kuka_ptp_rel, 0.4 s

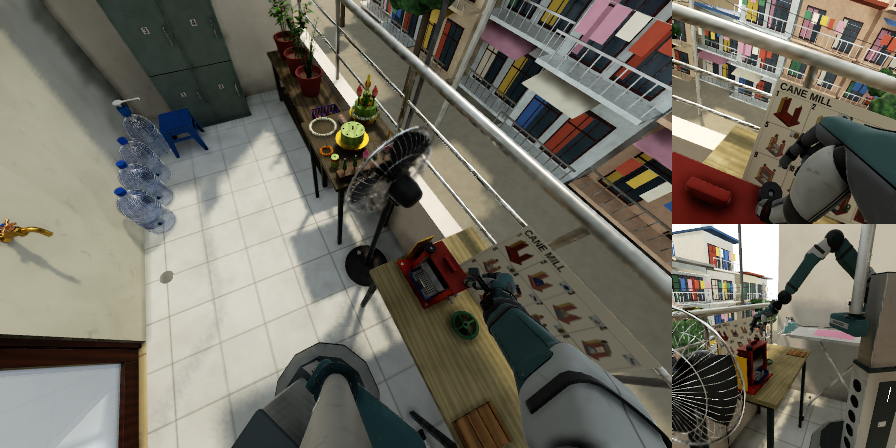R joints -80 38 108 -9 37, 136 613 235, -32 26 -91, 62 78 0, 29, tips 15 16 124, 15 77 126, 6 44 74. Torso joints 753. Base. Head 125 61. Camera -98 227 895, -28 40 -87, 82 57 0

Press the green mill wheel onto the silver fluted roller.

PTP_REL {A1 -0.50, A2 -1.97, A3 0.80, A4 1.40, A5 -7.56}
GRIP(21.7)
SET_thumb({thumb_x 0.0, thumb_y 5.7, thumb_z -0.5})
SET_index({index_x 0.1, index_y -5.7, index_z -0.5})
